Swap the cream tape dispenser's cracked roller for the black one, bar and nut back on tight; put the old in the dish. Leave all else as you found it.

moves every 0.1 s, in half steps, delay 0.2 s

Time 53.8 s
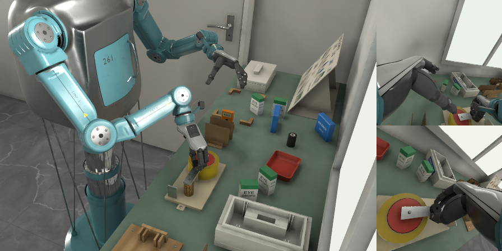C534 R509691481500600500544500410025t516527625i524568625m507567625e436652464 L533644532481553418405509528096t515512623i521394624m504394625e471651624

R501500499500408500500e462488408
R501500499500386500500
R500500500501380501500m500491497
R500500500501378501500e477442395
R500500500501380501500
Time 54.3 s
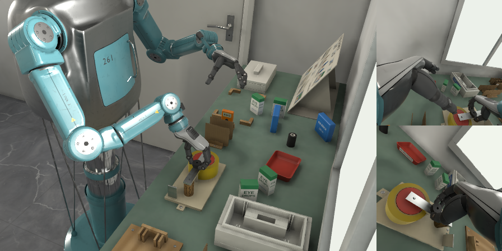C534 R509691481499600499595501468022t515529624i524567625m506566625e428647443 L533643532481553418405510528096t515512623i521394624m504394625e471651624

R499500501504390501500
R499500501504400501500
R499500501501406501500
R499500501501410501500
R500500500501410501500
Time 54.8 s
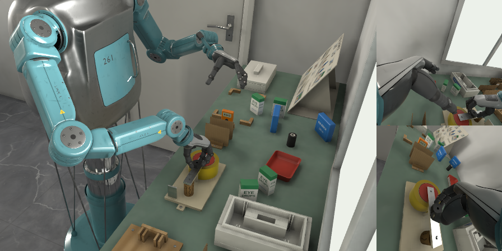C534 R509691480499600499584501555022t514529624i524566625m506566625e429633428 L533644532481553418405509528096t515512623i521394624m504394625e471651624

R499500501501406501500
R499500501501402501500
R499500501501396501500
R500500503500388500500t504519494
R497498503500400500500
